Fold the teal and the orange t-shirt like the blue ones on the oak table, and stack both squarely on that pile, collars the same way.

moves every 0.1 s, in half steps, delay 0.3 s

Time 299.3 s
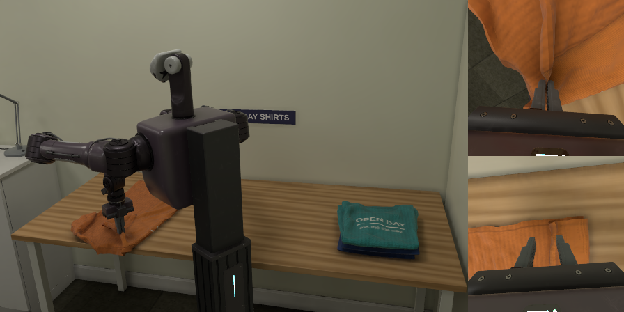C519 R422705799508596528596500473036e470625730 L380719666500600500578500562003e340613616

L533484486500494500500
L533486486500494500500e508494517
L533492484500494500500e508498517
L535496485501494498500e508502517
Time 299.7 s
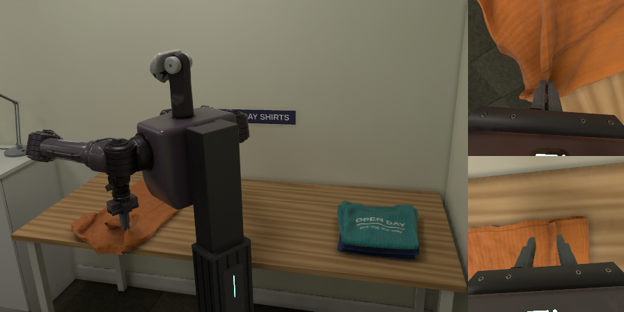C519 R422705799508596528596500473036e470625730 L386715664500600501576500565003e341611617

L535500485499494498500e506508516
L535506487500492500500e510512523
L533512486500492500500
L535512487500494500500
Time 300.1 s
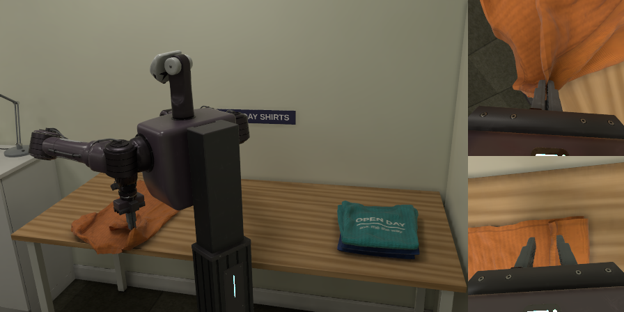C519 R422705799508596528596500473036e470625730 L394713661500600501573500568003e342611620

L532514488500494500500
L530520487500494500500
L528522487500492500500
L526522488500492500500
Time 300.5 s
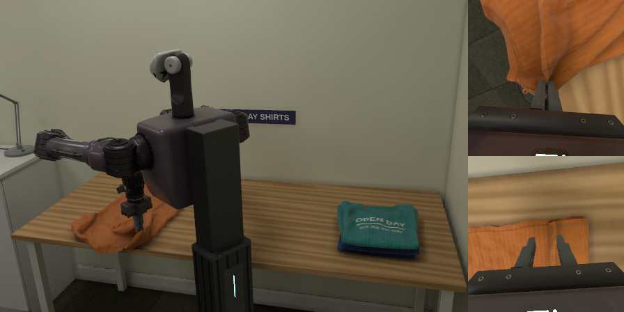C519 R422705799508596528596500473036e469625730 L401715658500600500569500572003e344614625

L521524491500494500500
L519524493501496498500
L514518493502496499500
L507512496502496501500
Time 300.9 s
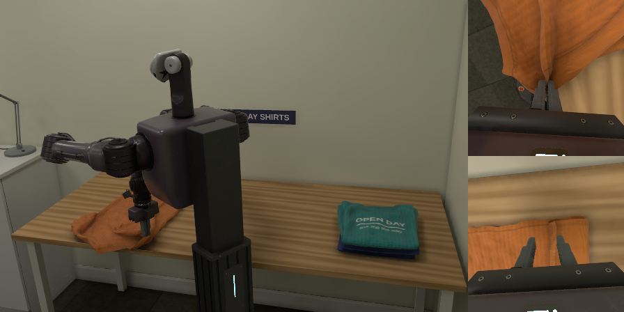C519 R422705799508596528596500473036e469625730 L407720656500600500565500576003e347619630

L505506497
hold
hold
hold
